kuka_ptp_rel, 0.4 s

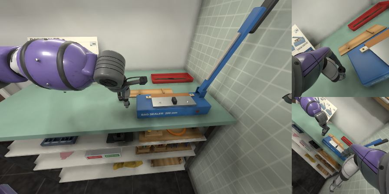R joints 63 145 13 132 -20 49 173, 338 -152 261, 0 0 -100, 80 60 -1, 96, tips 15 -12 123, 21 106 124, 4 106 125, -13 107 122. L joints 148 62 -106 132 62 -91 99, 495 238 49, 0 0 -100, -87 -50 0, 11, tips 15 -28 124, 15 -64 125, 6 -43 74, -10 -40 66. Torso joints 241. Base. Head 22 37. Camera 215 32 336, 74 30 -61, 37 -93 0

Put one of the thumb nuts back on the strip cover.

R: PTP_REL {A1 0.14, A2 0.00, A3 0.12, A4 -0.25, A5 0.12, A6 0.32, A7 0.00}
L: PTP_REL {A1 4.85, A2 -13.84, A3 4.39, A4 -7.36, A5 11.43, A6 -10.04, A7 11.93}
L: GRIP(0.0)
L: SET_thumb({thumb_x 1.0, thumb_y -5.3, thumb_z -1.0})
L: SET_index({index_x 0.9, index_y 4.2, index_z -0.9})
L: SET_middle({middle_x 0.1, middle_y -0.2, middle_z -3.6})
L: SET_ring({ring_x 0.0, ring_y 0.7, ring_z -3.6})
SET_torso({t1 -1.6})
